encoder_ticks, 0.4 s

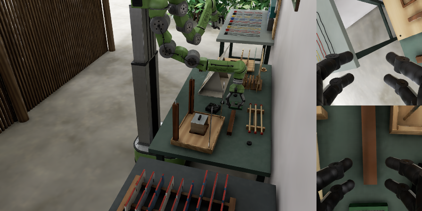R joints -9 15 41 32 127 110 -25, 580 -191 83, 0 -31 -95, -100 0 0, 46, tips 18 -31 146, 18 31 146, -18 31 146, -18 -31 146. L joints 62 26 4 117 121 147 120, 327 667 353, 27 51 -82, -39 -72 -57, 46, tips 19 31 147, 18 -31 147, -18 -31 147, -18 31 147. Torso joints 736. Base. Camera 648 -1805 1085, -30 79 -54, 94 33 -4
1941,2217,2509,2409,3493,3295,1759,46,18,-31,146,18,31,146,-18,31,146,-18,-31,146,2758,2346,2089,3384,3421,3723,3416,46,19,31,147,18,-31,147,-18,-31,147,-18,31,147,736,0,0,2048

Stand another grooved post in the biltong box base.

1939,2272,2400,2388,3539,3196,1831,46,18,-31,146,18,31,146,-18,31,146,-18,-31,146,2758,2346,2089,3384,3421,3723,3416,46,19,31,147,18,-31,147,-18,-31,147,-18,31,147,736,0,0,2048
